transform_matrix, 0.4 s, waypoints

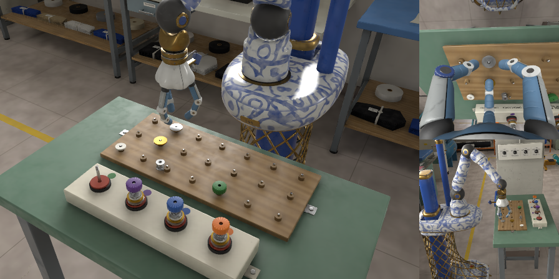R 400 -93 946, 0 -1 -100, 53 85 -1, 42, tips 0 -29 147, 25 14 146, -25 15 147. Base. Camera 1065 374 1498, -69 -38 -62, -50 87 2
matrix: -0.845 0.534 0.000 0.400 0.534 0.845 -0.010 -0.093 -0.005 -0.009 -1.000 0.946; gripper: 0.042; thumb: 0.000 -0.029 0.147; index: 0.025 0.014 0.146; middle: -0.025 0.015 0.147
base: 0.000 0.000 0.000

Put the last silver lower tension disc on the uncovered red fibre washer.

matrix: -0.845 0.535 -0.001 0.401 0.535 0.845 -0.010 -0.093 -0.005 -0.009 -1.000 0.922; thumb: 0.000 -0.028 0.147; index: 0.024 0.014 0.146; middle: -0.024 0.014 0.147
